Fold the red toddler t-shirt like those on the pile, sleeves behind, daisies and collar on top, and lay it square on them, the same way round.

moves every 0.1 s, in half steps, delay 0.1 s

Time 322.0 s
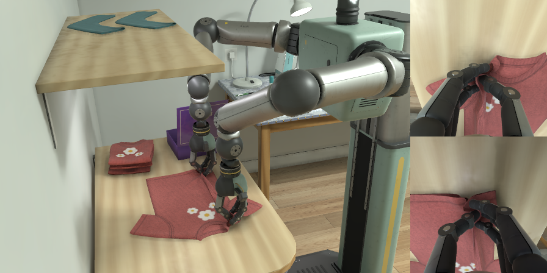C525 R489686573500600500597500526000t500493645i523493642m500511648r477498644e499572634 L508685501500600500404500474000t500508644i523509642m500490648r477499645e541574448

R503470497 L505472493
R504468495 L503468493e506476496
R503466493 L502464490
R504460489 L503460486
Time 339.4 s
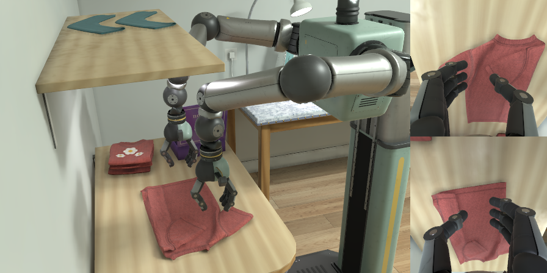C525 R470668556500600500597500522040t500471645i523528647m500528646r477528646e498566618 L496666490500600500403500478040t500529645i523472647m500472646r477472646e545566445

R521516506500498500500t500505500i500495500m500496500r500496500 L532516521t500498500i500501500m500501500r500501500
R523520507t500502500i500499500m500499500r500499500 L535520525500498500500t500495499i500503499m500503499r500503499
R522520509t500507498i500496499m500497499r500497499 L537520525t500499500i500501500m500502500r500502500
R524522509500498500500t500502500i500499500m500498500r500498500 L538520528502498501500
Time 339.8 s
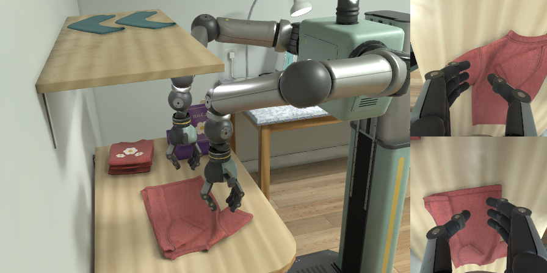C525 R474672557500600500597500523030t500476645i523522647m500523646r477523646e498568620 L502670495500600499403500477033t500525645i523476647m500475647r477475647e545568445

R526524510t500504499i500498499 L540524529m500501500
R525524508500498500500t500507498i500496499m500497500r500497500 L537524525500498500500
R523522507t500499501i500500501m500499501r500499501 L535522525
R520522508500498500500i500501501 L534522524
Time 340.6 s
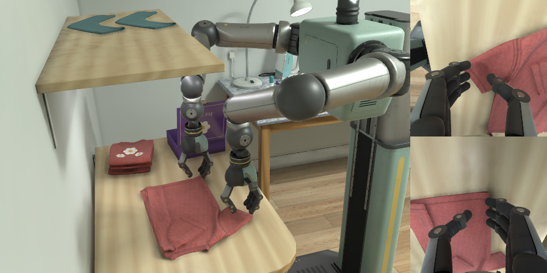C525 R482682560500600500597500525025t500478645i523520647m500521647r477521647e497574623 L516681505500600500403500474030t500524645i523477647m500477647r477477647e543576446

R504516501e498508493 L506514502e495502507
R504514501 L504512500e497504501
R503512499 L504512501e497508503
R504512500 L506514500e499516504
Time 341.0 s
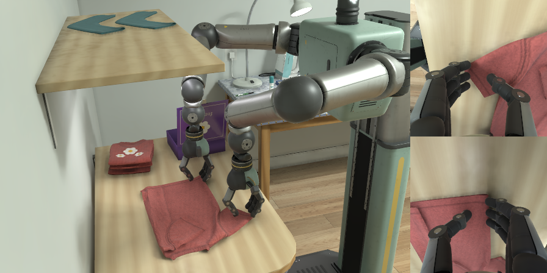C525 R483685561500600500597500525025t500478645i523521647m500521647r477521647e497575623 L517684505500600500403500474030t500524645i523477647m500477647r477477647e542577447

R504510501 L503510499e497512501
R502506501 L502506501
R500504500 L502506501
L504506500
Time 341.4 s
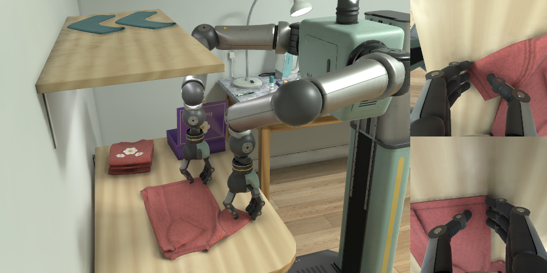C525 R483687560500600500597500525025t500478645i523521647m500521647r477521647e497577622 L517686505500600500403500474029t500524645i523477647m500477646r477477647e542579447

Rr500501500
hold
Rm500501500
Rt500502500i500498500m500498500r500498500 Lt500499500i500502500m500500501r500502500
R502502501t500505500i500494500m500494500r500495500 Lt500495500i500505500m500504501r500505500
R502504501 Li500505500r500505500
Rt500505500i500494500m500494500r500495500 Li500505500m500505500r500505500
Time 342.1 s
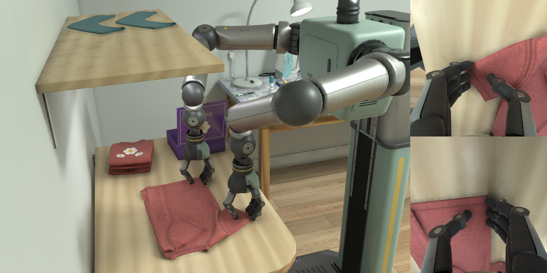C525 R483688561500600500597500525023t500479645i523519647m500519647r477519647e497577622 L517687505500600500403500474028t500524645i523479647m500478646r477479647e542579447

Rt500505500i500494500m500494500r500495500 Lt500495500i500506500m500505500r500506500
Rt500505500i500494500m500494500r500495500 Lt500495500i500505500m500505500r500505500
Rt500505500i500494500m500494500r500495500 Li500506500r500506500
Rt500505500i500494500m500494500r500495500 Lt500495500i500506500m500504500r500506500
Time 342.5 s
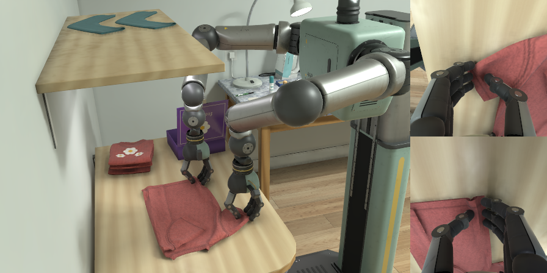C525 R483688560500600500597500525011t500484645i523512647m500513647r477513647e497577622 L517687505500600500403500474018t500519645i523485647m500483646r477485647e542579447

Rt500505500i500494500m500494500r500495500 Li500506500m500504501r500506500
Rt500505500i500494500m500494500r500495500 Lt500496501i500506500m500504501r500506500
Rt500505500i500494500m500494500r500495500 Lt500496500i500506499m500504500r500506499
R504504501t500501499i500495499m500493499r500495500 Lt500495500i500506499m500505500r500506499
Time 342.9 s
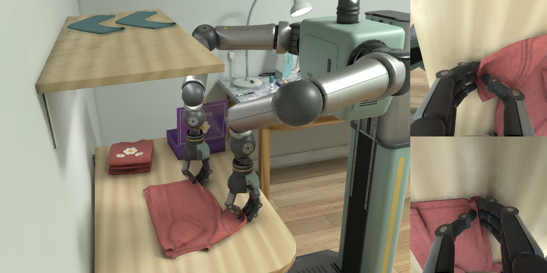C525 R483688560500600500597500525001t500488645i523505647m500507647r477508647e497577622 L517687505500600500403500474009t500515645i523491647m500487646r477492647e542579447

Rt500501499m500498499r500495500 Lt500495500i500506500m500505500r500506500
Rr500495500 Lt500495500i500505500
Rt500511496i500496498m500493497r500497498 Lt500495500m500504500r500504500
Rt500518492i500492496m500489495r500494496 Lt500500499m500505500
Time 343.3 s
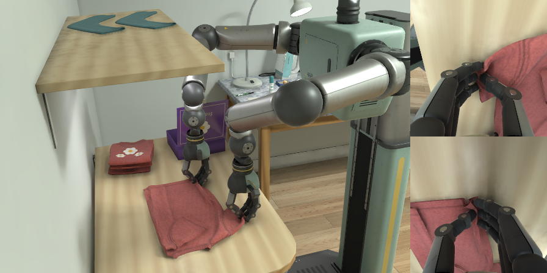C525 R483688561500600500597500525001t500487645i523501646m500506647r477503647e497577622 L517687505500600500403500474001t500511645i523498647m500492647r477498647e542579447

Rt500524488i500489495m500485494r500492495 Lt500499500m500501500r500501500
Ri500492496r500493496 Lt500490496i500504498m500505498r500505498
Lt500482492i500508496m500509496r500509496
Rm500484493 Lt500477487i500511494m500512494r500511493
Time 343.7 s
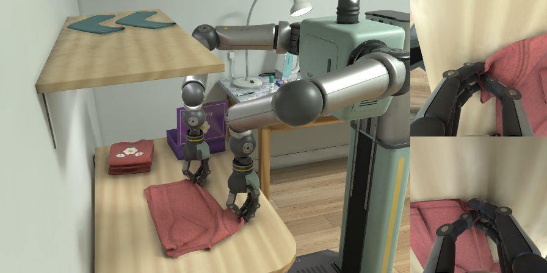C525 R483688560500600500597500525000t500490645i523492642m500507647r477497643e497577622 L517687505500600500403500474001t500511645i523500646m500492647r477500647e542579447

Lt500478488r500509495
Lr500505497
Li500502500
hold
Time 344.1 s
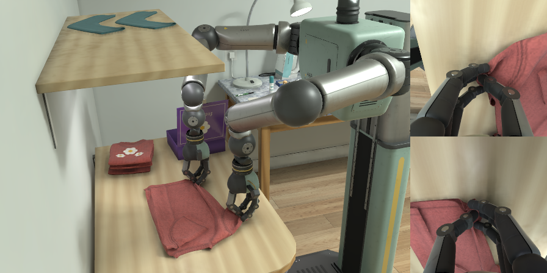C525 R483688560500600500597500525000t500491645i523491641m500508647r477496642e497577622 L517687505500600500403500474000t500507644i523510641m500490646r477510641e542579447

hold
R504500501 L503496499
R504494501 L501486498i500500499
R502488501 L496478499
R502482501 L494472498
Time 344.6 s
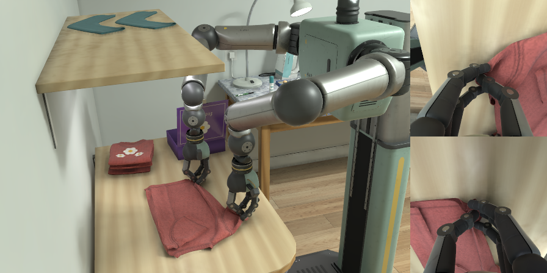C525 R483687560500600500597500525000t500493644i523491641m500509648r477496642e497577622 L517685505500600500403500474000t500504643i523510641m500487648r477510641e542578447

R501482503 L492468499m500518493
R499484502 L490470498t500485491
R498486499 L489472496
R498486499 L484474496499500502500
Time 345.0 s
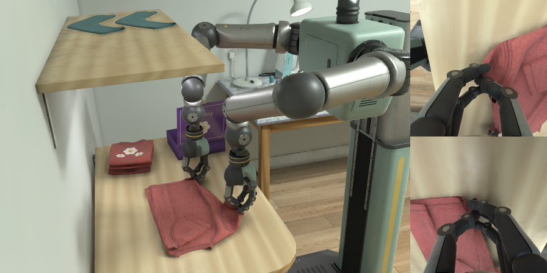C525 R483684561500600500597500525000t500493644i523491641m500509648r477495642e497575623 L514679504500600500403500474000t500501642i523510641m500486648r477510641e543575446

R496486499 L481474495499500504500
R496488499 L476472495499500504500
R496490499 L472472494499500504500
R494490500 L471476493498500506500
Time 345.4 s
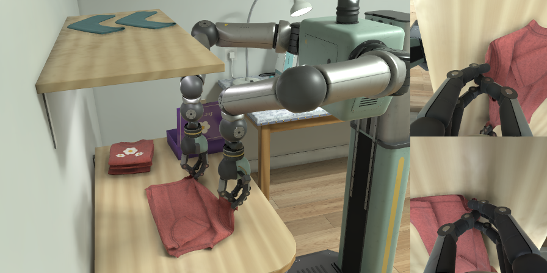C525 R482681560500600500597500525000t500493644i523491641m500509648r477495642e497574623 L509673503498600499403498474000t500501642i523510641m500486648r477510641e543571446

R492490499 L467480491500500506500
R494490498 L467482491500500504500
R494494498 L467486491499500504500
R494496498 L469490492e493490512
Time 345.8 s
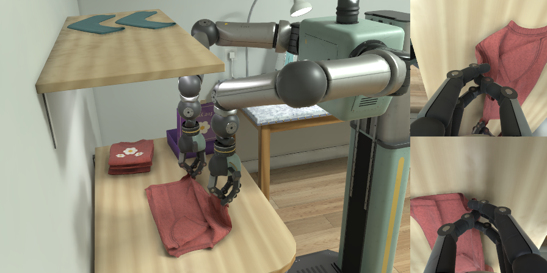C525 R480680560500600500597500525000t500494644i523491641m500509648r477495642e497573622 L502669501494600499404494474000t500501642i523510641m500486648r477510641e544569446

R494498500 L467496491
R492498499 L467500491
R493500497 L467506491
R493502497 L465508491
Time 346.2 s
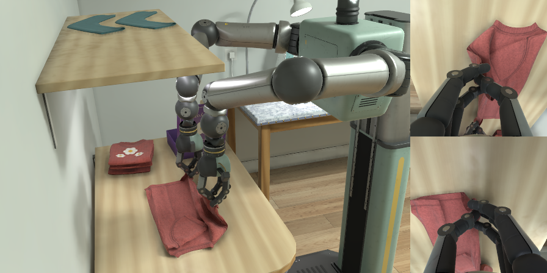C525 R478680559500600500597500525000t500494644i523491641m500509648r477495642e497573622 L494668499494600498404494474000t500501642i523510641m500486648r477510641e542567449

R493502497 L463508490
R493502497 L463510490
R494502500 L467512491500500500500
R494504500 L467514491
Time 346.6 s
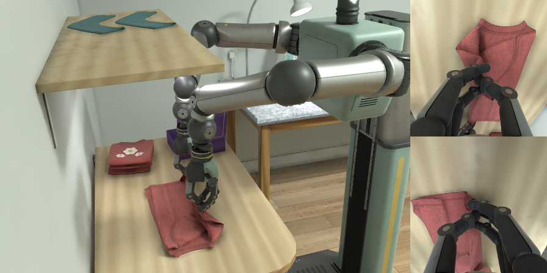C525 R476680558500600500597500525000t500494644i523491641m500509648r477495642e497573620 L485671496494600498404494474000t500501642i523510641m500486648r477510641e540569452

R494504500 L471514493500500500500
R494504500 L476514495501500498500
R496504499 L479514494
R498506499 L479516494501500498500
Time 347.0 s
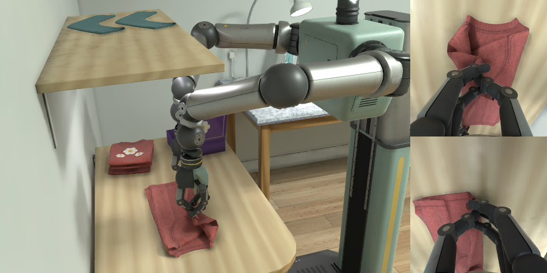C525 R474682558500600500597500525000t500494644i523491641m500509648r477495642e497574619 L479674495495600499403495474000t500501642i523510641m500486648r477510641e537572456

R498506499 L481520495501500498500
R496508499 L482524497501500498500
R496508499 L484524496501500496500
R498508499 L486520497501500496500
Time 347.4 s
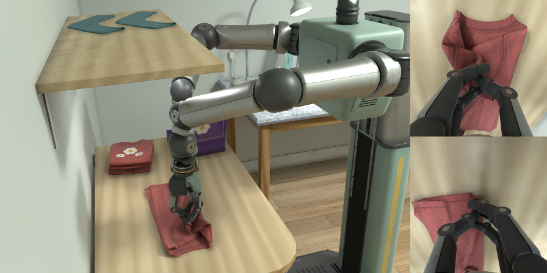C525 R473684558500600500597500525000t500494644i523491641m500509648r477495642e497575618 L474679494498600500403498474000t500501642i523510641m500486648r477510641e534576460

R500504500 L493516497
R500502500 L494512498499500497500
hold
R502500501 L502500501500500500500
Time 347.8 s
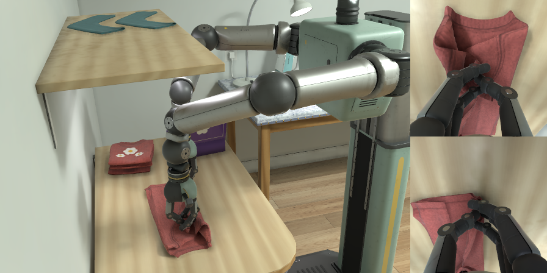C525 R473685558500600500597500525000t500494644i523491641m500509648r477495642e497576617 L472683493500600500403500475000t500501642i523510641m500486648r477510641e532579464

hold
hold
R504496501 L506490500
R506492502 L512480503
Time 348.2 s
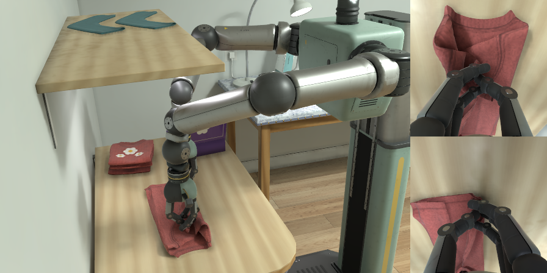C525 R473685558500600500597500525000t500494644i523491641m500509648r477495642e497576617 L472683493500600500403500475000t500501642i523510641m500486648r477510641e532579464

R506490502 L516474504
R507488503 L517470505
R508488501 L519470505
R508488501 L522474504e505482493
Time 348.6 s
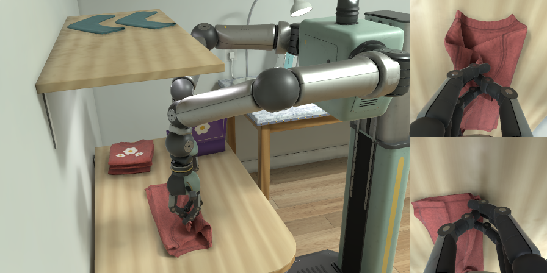C525 R474683558500600500597500525000t500494644i523491641m500509648r477495642e497575619 L475677494500600500403500475000t500501642i523510641m500486648r477510641e534576461

R510490502 L528474506e510478487
R512492503 L533476509499500502500
R513492505 L539478509499500504500
R513490505 L545480511500500506500
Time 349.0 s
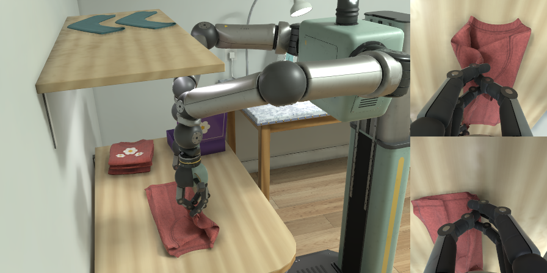C525 R475681558500600500597500525000t500494644i523491641m500509648r477494642e497574620 L481672496499600499403499474000t500501642i523510641m500486648r477510641e536571457

R514492503 L549482513500500506500
R514492503 L549482513499500504500
R514494503e500492504 L547486512499500504500
R512496503 L547492512
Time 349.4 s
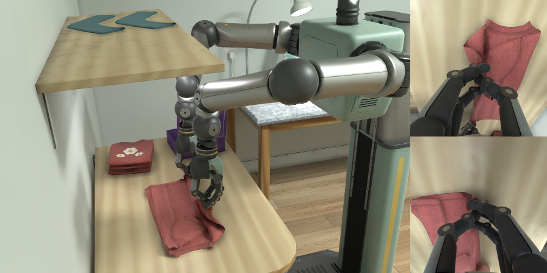C525 R478680559500600500597500525000t500494644i523491641m500509648r477494642e497573621 L491668498494600498403494475000t500501642i523510641m500486648r477510641e541568451

R514500503 L546498514
R513502505 L544504513501500498500
R511502504 L542510512502500494500
R511502504 L542514514502500494500
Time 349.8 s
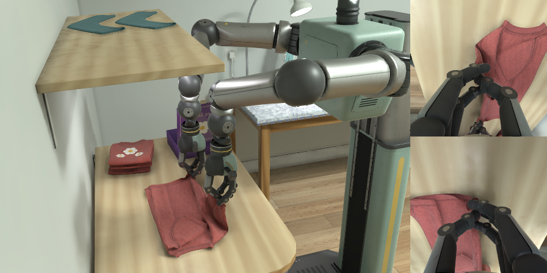C525 R480680560500600500597500525000t500494644i523491641m500509648r477494642e497572622 L501669501495600499403494474000t500501642i523510641m500486648r477510641e543568447

R514504503 L542516514500500494500
R512504503 L540518513500500494500
R511504504 L536518512502500494500
R509504504 L532516511
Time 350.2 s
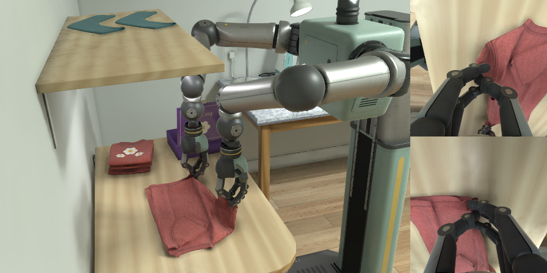C525 R483681560500600500597500525000t500494644i523491641m500509648r477494642e497573623 L509673504499600500403499474000t500501642i523510641m500486648r477510641e543571447

R509504504 L528516511e496506505
R509504504 L526516510
R509504504 L524514509
R507504503 L522514509
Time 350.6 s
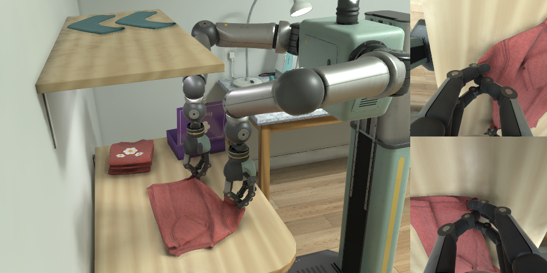C525 R484682561500600500597500525000t500494644i523491641m500509648r477495642e497574624 L515677506500600500403500474000t500501642i523510641m500486649r477510641e543573447

R507504503 L520514508
R507504503 L519514507
R507502503 L514510508
R506502502 L509506506
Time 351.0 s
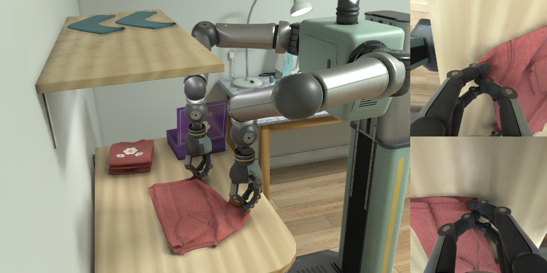C525 R486683562500600500597500525000t500494644i523491641m500509648r477495642e497575624 L519680508500600500403500474000t500501642i523510641m500486649r477510641e542575447

L506504502
hold
hold
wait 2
R502496501 L498494499
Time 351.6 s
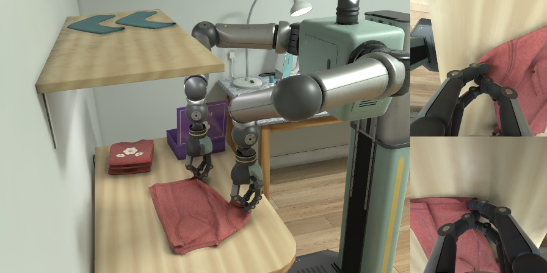C525 R486684562500600500597500525000t500494644i523491641m500509648r477495642e497575625 L520681508500600500403500474000t500501642i523510641m500486649r477510641e542576447

R500496500 L494490498
R500496500 L490488498
R500496500 L486486497
R500494500 L484486496
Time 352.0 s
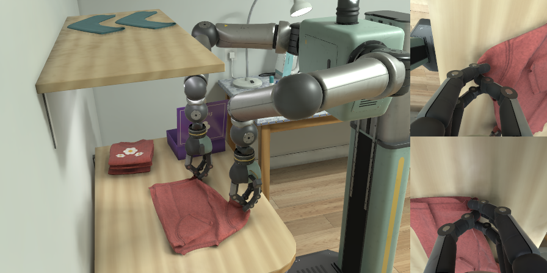C525 R486683562500600500597500525000t500494644i523491641m500509648r477495642e497575625 L518680508500600500403500474000t500501642i523510641m500486649r477510641e542575447

R500494500 L484486496
R500496500 L483488495
R500496500 L483490495
R498496499 L481494495
